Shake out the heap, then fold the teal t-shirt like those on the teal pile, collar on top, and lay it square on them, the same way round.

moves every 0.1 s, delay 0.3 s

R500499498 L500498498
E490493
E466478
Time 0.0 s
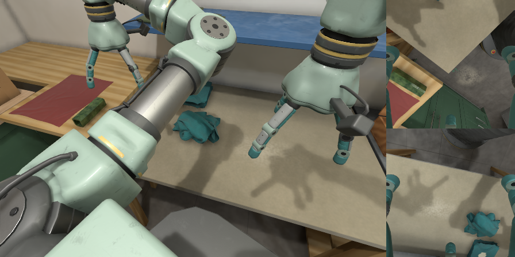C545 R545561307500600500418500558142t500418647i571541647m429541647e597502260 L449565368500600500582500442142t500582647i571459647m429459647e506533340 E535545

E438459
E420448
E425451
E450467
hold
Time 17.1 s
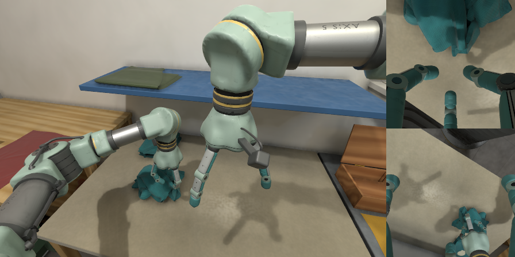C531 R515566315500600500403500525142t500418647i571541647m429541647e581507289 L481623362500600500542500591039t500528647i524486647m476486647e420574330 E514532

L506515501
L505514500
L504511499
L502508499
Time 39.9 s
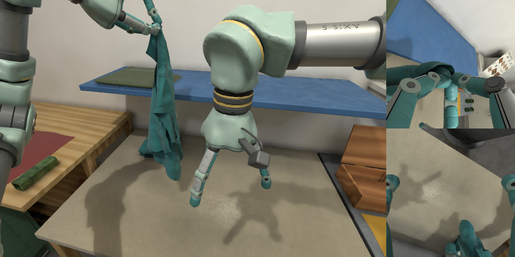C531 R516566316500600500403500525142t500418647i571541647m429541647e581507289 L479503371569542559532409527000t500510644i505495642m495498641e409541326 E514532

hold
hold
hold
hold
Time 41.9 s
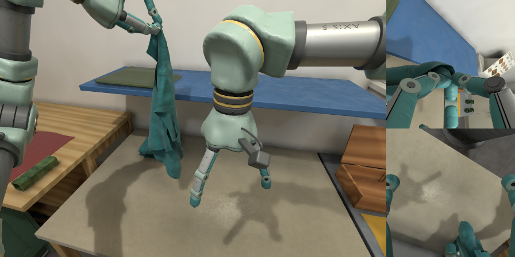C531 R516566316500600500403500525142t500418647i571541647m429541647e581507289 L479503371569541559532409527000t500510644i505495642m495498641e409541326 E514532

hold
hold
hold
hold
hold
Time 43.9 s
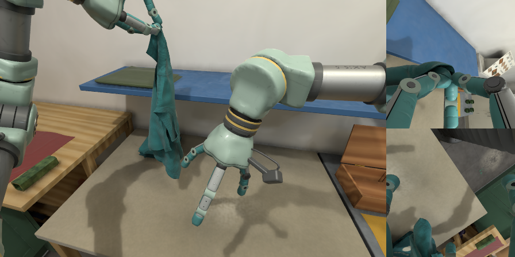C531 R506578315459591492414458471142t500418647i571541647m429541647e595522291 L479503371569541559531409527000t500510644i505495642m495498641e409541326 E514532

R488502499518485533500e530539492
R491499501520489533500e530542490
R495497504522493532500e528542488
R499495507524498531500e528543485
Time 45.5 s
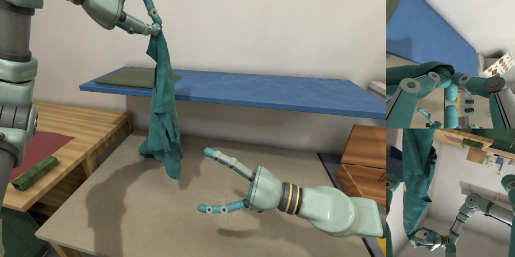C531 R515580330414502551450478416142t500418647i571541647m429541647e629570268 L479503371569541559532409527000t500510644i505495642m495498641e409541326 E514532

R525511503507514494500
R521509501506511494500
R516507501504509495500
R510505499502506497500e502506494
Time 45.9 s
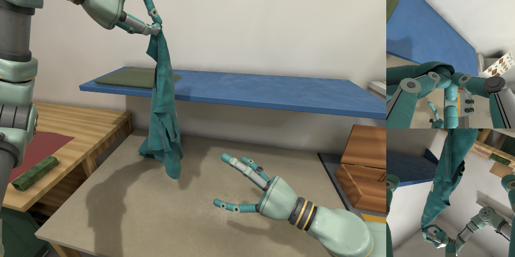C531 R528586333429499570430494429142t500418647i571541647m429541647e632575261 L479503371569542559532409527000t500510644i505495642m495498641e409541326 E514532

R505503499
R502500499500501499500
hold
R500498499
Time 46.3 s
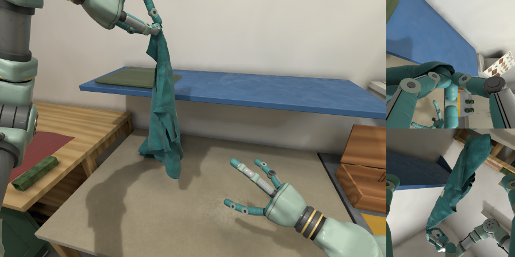C531 R533588334435500576424499435142t500418647i571541647m429541647e633577258 L479503371569542559532409527000t500510644i505495642m495498641e409541326 E514532

hold
hold
hold
hold
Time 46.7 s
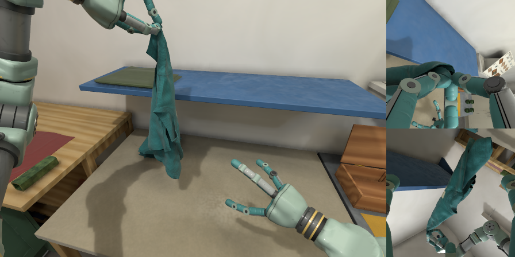C531 R533588334435501576424500435142t500418647i571541647m429541647e633576258 L479503371569542559532409527000t500510644i505495642m495498641e409541326 E514532

R500498498
R500497498
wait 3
R499499498501501500500t500504500i497498500m503498500
R497499499t500512500i490494500m510494500
R495500499501501501500i490494500m510494500
R493500499501501501500t500510499i491495499m509495499
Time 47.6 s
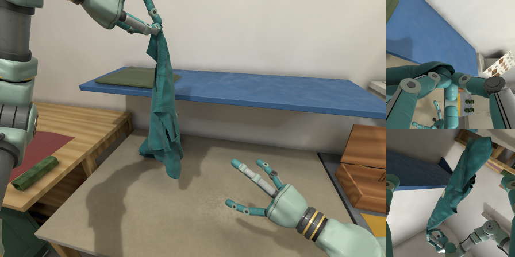C531 R533588334435501576424500435142t500418647i571541647m429541647e633576258 L479503371569542559532409527000t500510644i505495642m495498641e409541326 E514532

R491501499502502502500t500507500i491495500m509495500
R489501500503503502500t500505500i490495500m510495500
R486502501503503502500t500505500i490494500m510494500
R484503501504504502500t500506500i490494500m510494500
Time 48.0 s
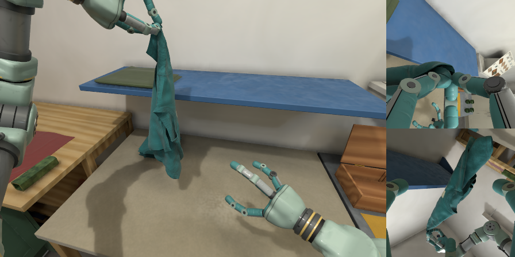C531 R531588334437499577423500437117t500433647i557533647m442533647e632578260 L479503371569542559532409527000t500510644i505495642m495498641e409541326 E514532

R482503502504504502500t500507500i490494500m510494500
R481503502504505503500t500508500i490494500m510494500
R481502502504505503500t500509500i490494500m510494500
R481502502504505503500t500509500i490494500m510494500e478521516
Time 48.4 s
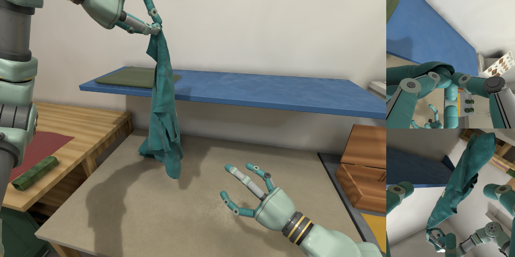C531 R526590335440494580420501440094t500440647i545526647m455526647e627585264 L479503371569542559532409527000t500510644i505495642m495498641e409541326 E514532

R481502502504504503500t500509500i489494500m511494500
R481502502504504503500t500510500i489494500m511494500
R482501502504504503500t500512500i495497500m506497500
R482501503504505503500t500512500i495497500m505497500
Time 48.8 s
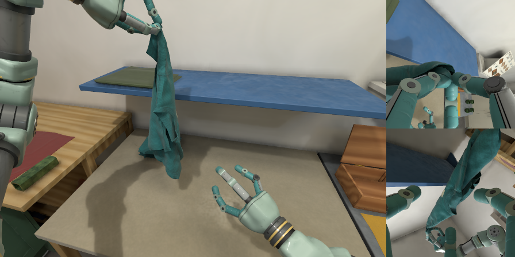C531 R520590336445488582417501444072t500450647i535520647m465520647e619593270 L479503371569542559532409527000t500510644i505495642m495498641e409541326 E514532

R482501503504505503500t500512500i497498500m503498500
R482500503505505503500t500503499i495497498m505497498
R482500503505504502500t500510497i484491494m515491494
R482500503504504502500t500502499i498499499m502499499e475515509
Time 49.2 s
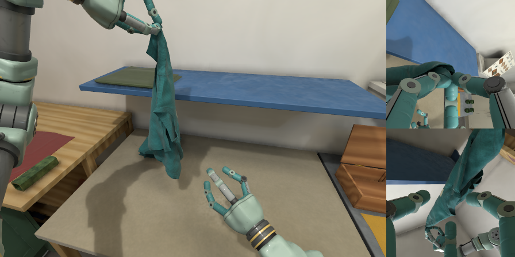C531 R513591338450482585414500449048t500465647i526515647m474515647e610601273 L479503371569542559532409527000t500510644i505495642m495498641e409541326 E514532

R482499503503504502500t500511498i490494497m509494497e476512510
R483499504503504502500t500500502i508504503m493504503
R483499504503503502500
R483499505503503501500
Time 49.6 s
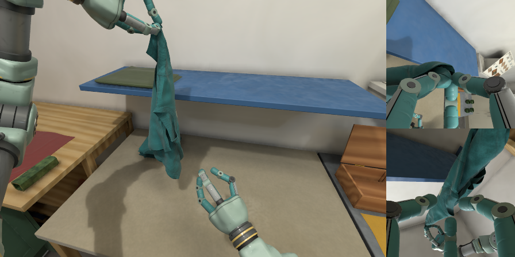C531 R506592340455476586411500454031t500472645i518511644m482511644e601608276 L479503371569541559532409527000t500510644i505495642m495498641e409541326 E514532

R483499505502503501500 L501498498
R484498507502503501500
R484497507502503501500m499501500
R484497508502503501500e479503509
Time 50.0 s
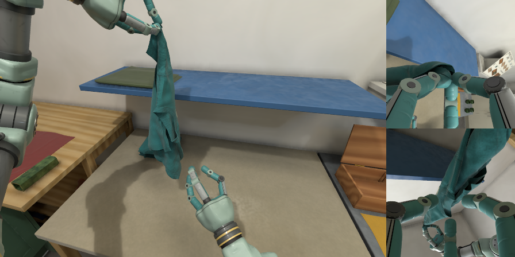C531 R501592341459473587410500457039t500472647i524514646m476513646e593612279 L479503371569541559532409527000t500510644i505495642m495498641e409541326 E514532

R484498508502503501500e479502509
R484498508502502501500
R485498508502502501500
R486498508502502501500
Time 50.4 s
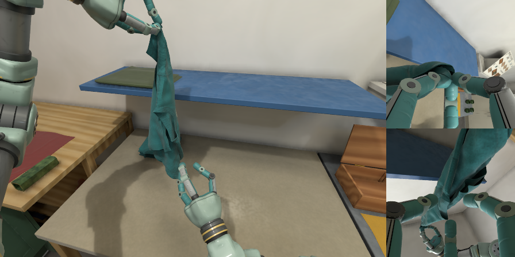C531 R494591345463470588408500461041t500472647i525514646m475514646e585614282 L479503371569541559532409527000t500510644i505495642m495498641e409541326 E514532

R488498508502503501500
R489497507
R491497505501502501500
R493497504
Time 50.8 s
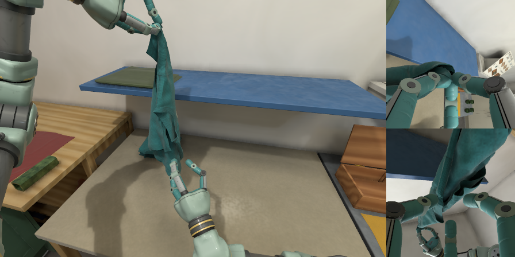C531 R489591348465467588407500463041t500472647i525514646m475514646e578615284 L479503371569541559531409527000t500510644i505495642m495498641e409541326 E514532

R496498502501501500500
R498498501
hold
R500498499
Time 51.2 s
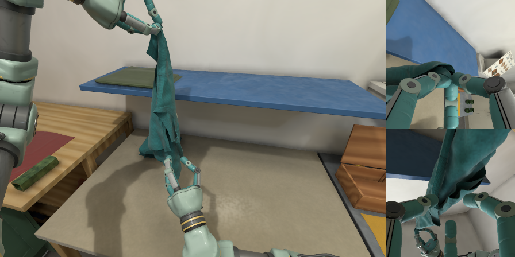C531 R486591350467466588406500465041t500472647i525514646m475514646e574615285 L479503371569541559532409527000t500510644i505495642m495498641e409541326 E514532

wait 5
R502498498
hold
hold
hold
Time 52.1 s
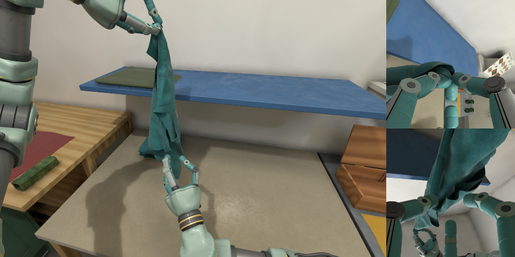C531 R486590351467466588406500465041t500472647i525514646m475514646e573615285 L479503371569541559532409527000t500510644i505495642m495498641e409541326 E514532

R501499499t500501500
R501499500500499501500t500505498i494497498m505497498
R501499502500497500500t500502500i498499500m502499500
R501498503501496500500t500505498i493497498m506496498
R501498504501495500500t500499501i501501501m499500501
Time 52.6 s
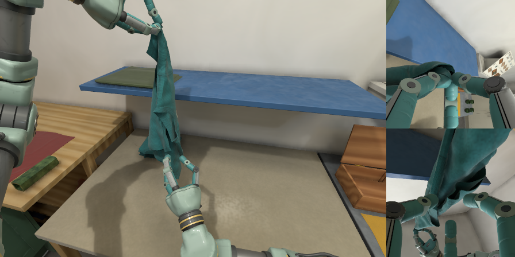C531 R486590351467466588406500465036t500474646i523513646m477513646e574615285 L479503371569541559531409527000t500510644i505495642m495498641e409541326 E514532

R500498505500494500500
R499498505500493500500e509486508
R499497505500493500500
R498498505500493500500
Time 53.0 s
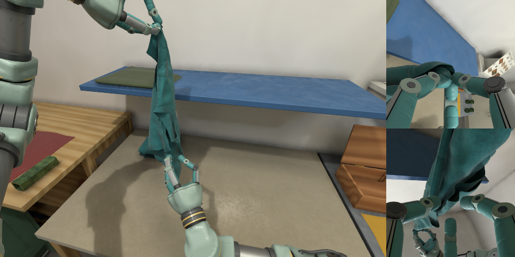C531 R486590353461465586409500459035t500474647i522513646m478513646e576613286 L479503371569541559532409527000t500510644i505495642m495498641e409541326 E514532

R498498506500494500500
R498498506500494500500
R497497505500494500500
R497496505500495500500
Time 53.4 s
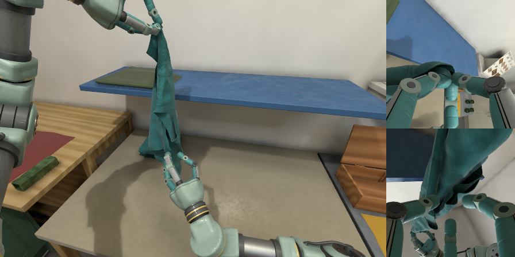C531 R485590355455465582412500452036t500474647i523513647m477513646e579609288 L479503371569541559531409527000t500510644i505495642m495498641e409541326 E514532

R495495505
R494492505
R493490505
R493488505
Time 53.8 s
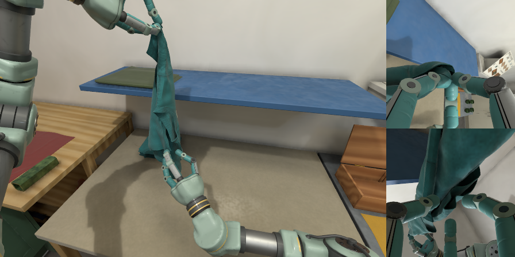C531 R483590357450466580415500447036t500474647i523513647m477513646e580606290 L479503371569541559532409527000t500510644i505495642m495498641e409541326 E514532

R494489505
R495490503
R497493501
R499496500
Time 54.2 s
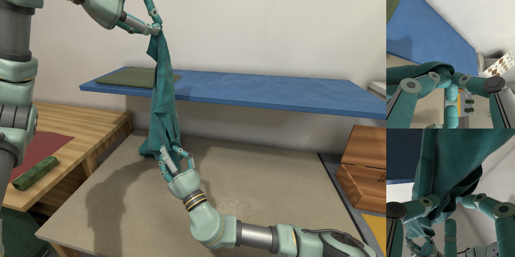C531 R480586360450465580415500447036t500474647i523513647m477513646e577604292 L479503371569541559531409527000t500510644i505495642m495498641e409541326 E514532

hold
hold
hold
hold
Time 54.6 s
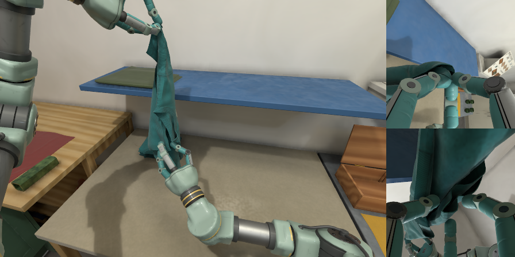C531 R479585361450466580415500447036t500474647i523513647m477513646e576603293 L479503371569541559532409527000t500510644i505495642m495498641e409541326 E514532

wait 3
Rt500501500
Rt500506498i494496498m506497498
Rt500502500i498499500m502499500
R501498499t500506498i492495497m508496497
Rt500501501i499499501m501499501
R500497499500499500500t500505498i494496498m506497498
R500497500t500514494i484491491m516491492
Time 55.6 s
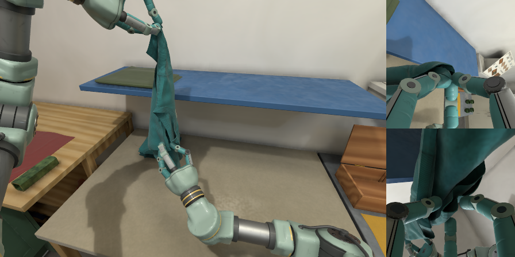C531 R479585361450466580415500447028t500478646i519511646m481511645e576603293 L479503371569541559532409527000t500510644i505495642m495498641e409541326 E514532

R500497500t500523488i473485482m527485482
R500497501t500520489i476487483m524486483
R500496500t500515492i484490489m516489488
R500496500m516489488
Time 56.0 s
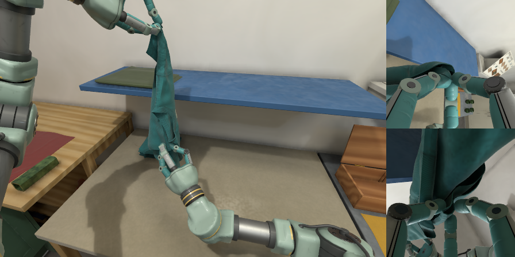C531 R479585361450466579416500446000t500490642i505504639m495505640e576603293 L479503371569541559532409527000t500510644i505495642m495498641e409541326 E514532

R500497500t500515492
R500497500t500516491i483489488m518489487e499495504
R500497500i483489487m518488486
Rt500517490
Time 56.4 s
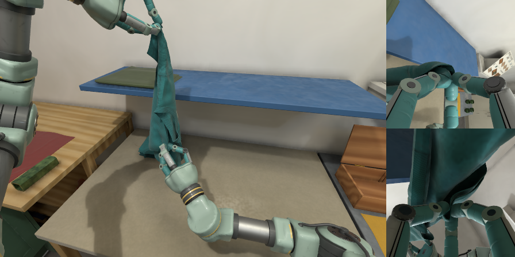C531 R479584362450466579416500446000t500490642i505504640m494505640e576602294 L479503371569541559532409527000t500510644i505495642m495498641e409541326 E514532

Ri482489486
hold
Rm519488485
R501498499
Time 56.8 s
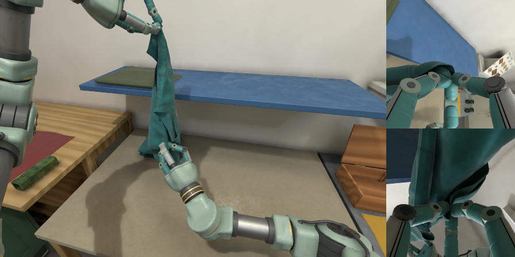C531 R479583362450466579416500446000t500490643i505504641m495505641e576601294 L479503371569541559532409527000t500510644i505495642m495498641e409541326 E514532

hold
hold
hold
hold
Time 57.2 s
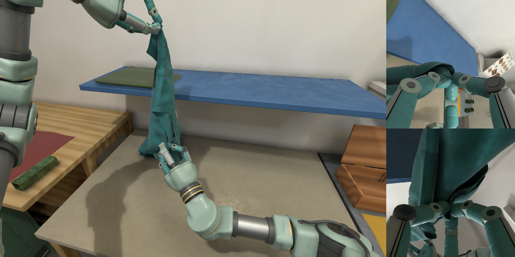C531 R479583362450466579416500446000t500490643i505504641m495505641e576601295 L479503371569541559532409527000t500510644i505495642m495498641e409541326 E514532

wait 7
R501498497
R502498496500500499500
R505498494500500498500 L501499498499500501500
R507498492500500497500
R510497489499500496500 L501499498499499500500
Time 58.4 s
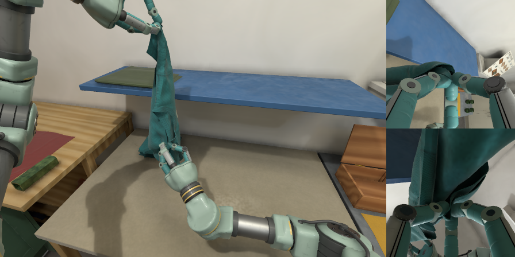C531 R479583362449466579416500446000t500490643i505504641m495505641e576601294 L479503371569541559531409527000t500510644i505495642m495498641e409541326 E514532

R511496486499500496500 L501500498499499500500
R514495484499500494500 L501500498499498500500
R516495482499500493500 L501501498498498500500
R520494480499500492500 L501501498498498500500
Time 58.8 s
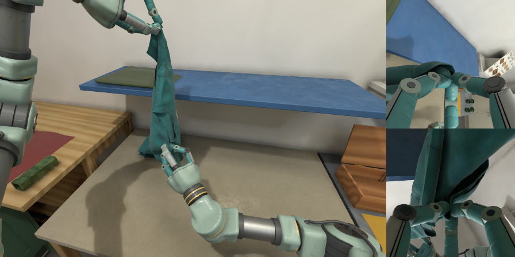C531 R482583359448469580416503446000t500490643i505504641m495505641e580599294 L479503371569543559532410529000t500510644i505495642m495498641e409540325 E514532

R522494478499501491500t500518490e527482497 L501503498498498500500
R525493479499501490500 L501504498498498500500
R525492480498501490500 L501505498498497500500
R527492482498501490500t500518489i481488485 L500505498497497500500
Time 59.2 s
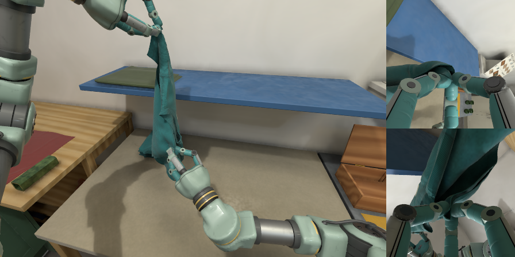C531 R489582351446476580416512447000t500490643i505504641m495505641e589595293 L479505371567544559531410532000t500510644i505495642m495498641e409540325 E514532

R528491484498501490500i481487485m520487484 L501505498497497500500
R530491488498501489500 L501506497497498500500
R531490490498500488500e532463491 L502507497498498500500
R532490492498500487500e532457490 L503509496498498500500
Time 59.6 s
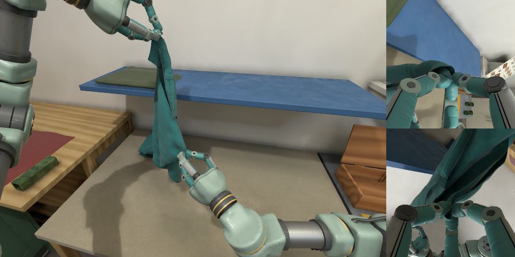C531 R497580346444484581417520447000t500491643i505504641m495505642e600587290 L479507371565546560530411536000t500510644i505495642m495498641e408540325 E514532

R533489492498501487500e532454488 L504510496498497500500
R535488493497501487500e530454484 L505511494497497500500
R535487493497501486500 L506512493497497500500
R536486493497501486500 L508513492497498500500
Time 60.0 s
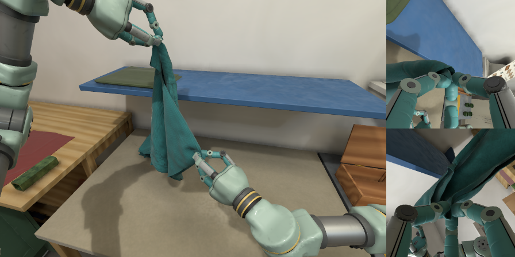C531 R509577343443497582421532447000t500490644i505504641m495505642e611573287 L479511371563548561528413539000t500510644i505495642m495498641e407542325 E514532

R536486493498501486500 L509514492497498500500
R536486494497501487500 L509514492497498500500
R535485494497501487500 L508515492497497500500
R534484495497501487500 L508515492498497500500
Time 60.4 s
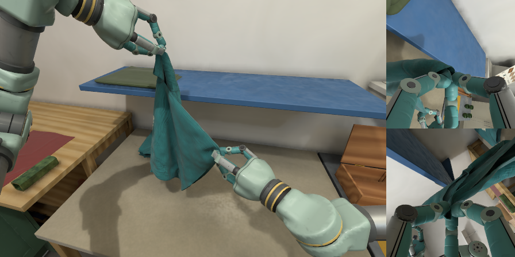C531 R521573341445508583426542447000t500490644i505504641m494505642e621557279 L481516369562550561527414543000t500510644i505495642m495498641e406543324 E514532

R533484495498501486500e515452468 L508515491498497500500
R532484496498501486500e510453469 L508514491498498500500
R530484496497501486500e507454469 L507514492497498500500
R528484497497501486500 L506513493497498500500
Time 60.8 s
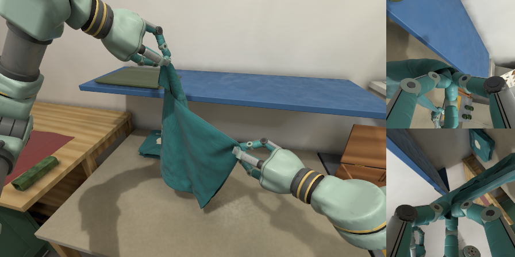C531 R533569340448519583433552446000t500490644i505504641m494505642e628541268 L484522366560552561525415547000t500510644i505495642m495498641e405545324 E514532

R525483497497501486500 L506513493497497500500
R523483497497501486500 L505511493497497500500
R522482497497501486500 L504510493497497500500
R521482497497501486500 L503510493497498500500
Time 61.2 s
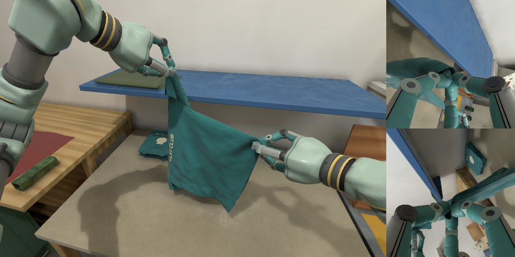C531 R544563339453532583444562445000t500490644i505504641m494505642e630526257 L487528364558554561524417551000t500510644i505495642m495498641e405546325 E514532

R520481497497501485500e487461478 L503510493498498500500
R520481498497501485500m520487484e486464479 L504510493498498500500
R519480498497501486500e484466480 L504509494497497500500
R519480499498501486500e480464481 L504509494497497500500
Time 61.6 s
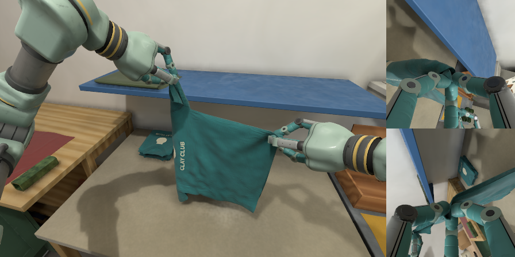C531 R551558338460541582453568443000t500490644i505504641m494505642e627510248 L488531362556556561522419554000t500510644i505495642m495498641e404547325 E514532

R517479499498501486500i480488484e476464482 L503508494497497500500
R516479499497501486500e475466484 L502508493498498500500
R514479499497501486500e475469486 L502508494498498500500
R513480499498501487500e479476489 L502507494498498500500
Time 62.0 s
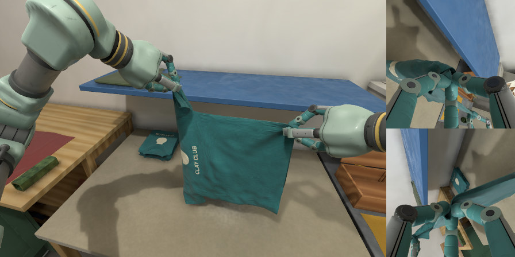C531 R559552338468550581465573441000t500490644i505504641m494505642e620498240 L489535361554558561520421558000t500510644i505495642m495498641e404547325 E514532

R511482499498501488500e484483493 L502506495498498500500
R509485499498501490500e490490496 L501504495498498500500
R507487499498500492500e493494499 L501503496
R506489499499500494500e497498500 L501502496499499500500
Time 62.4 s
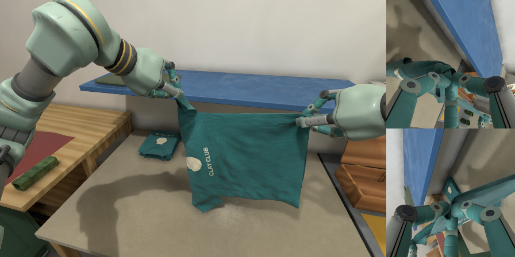C531 R564545338479557579477576439000t500490644i505504641m494505642e613489235 L490539359552560561518422560000t500510644i505495642m495498641e405547325 E514532

R504491499499500495500e500500502 L501502497499499500500
R503493499499501496500e502503504
R501495499e504504505 L500500498
R501498499500500499500
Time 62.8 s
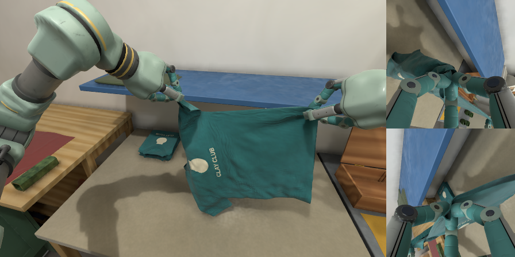C531 R566541338484560578483576438000t500490644i505504641m494505642e612488233 L490540358551561561517423562000t500510644i505495642m495498641e405547325 E514532

hold
hold
hold
hold
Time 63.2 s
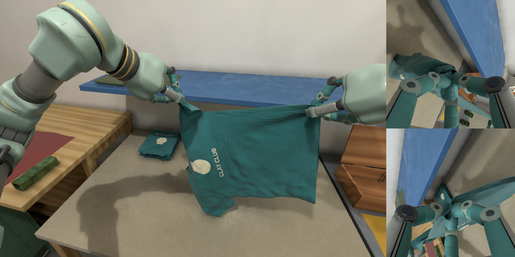C531 R567541338485560578484576438000t500490644i505504641m494505642e613489234 L490541358551561561517424562000t500510644i505495642m495498641e405547325 E514532

hold
hold
R499499498 L499499498
hold
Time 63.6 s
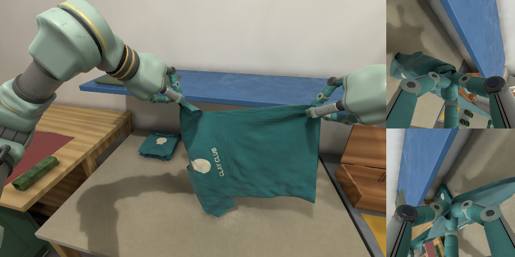C531 R567541338485560578484577438000t500490644i505504641m494505642e613489234 L490541358551561561517424562000t500510644i505495642m495498641e404547325 E514532

hold
hold
hold
hold
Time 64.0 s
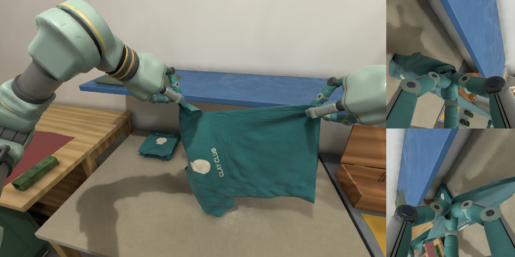C531 R567541338485560578484577438000t500490644i505504641m494505642e613489234 L490541358551561561517424562000t500510644i505495642m495498641e404547324 E514532

hold
hold
hold
hold
hold
